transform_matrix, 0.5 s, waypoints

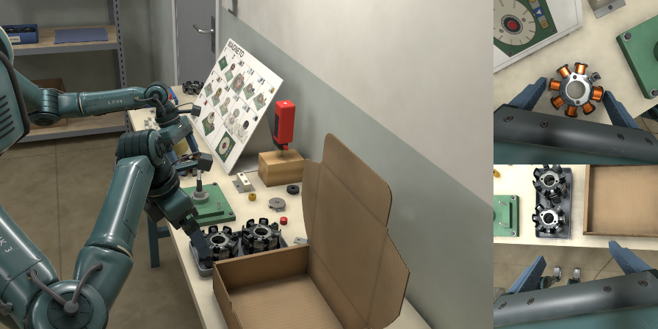R 417 -178 149, 36 10 -93, 26 -97 0, 110. L 524 305 22, 32 -27 -91, -64 -77 0, 98. Base. Camera 263 -921 720, 29 82 -49, 95 -32 3
right matrix: 0.897 0.260 0.358 0.417 0.241 -0.966 0.097 -0.178 0.371 -0.001 -0.929 0.149; gripper: 0.110
left matrix: 0.702 -0.637 0.318 0.524 -0.579 -0.771 -0.267 0.305 0.415 0.003 -0.910 0.022; gripper: 0.098
base: 0.000 0.000 0.000

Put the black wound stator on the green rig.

left matrix: 0.707 -0.631 0.320 0.525 -0.573 -0.776 -0.265 0.304 0.415 0.004 -0.910 0.031; gripper: 0.077
